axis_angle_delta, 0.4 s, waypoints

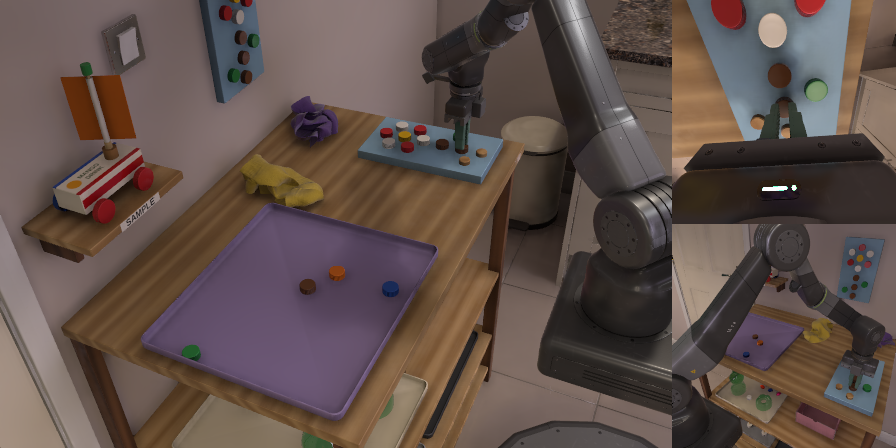R 481 -394 887, 0 0 -100, -4 -100 0, 12. Base. Camera 61 966 1750, 39 -69 -61, -89 -45 -6

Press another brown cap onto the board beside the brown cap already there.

position: 0.0 -0.1 0.3; rotation: 0.61 0.77 -0.16 0.1
base: 0.0 0.0 0.0
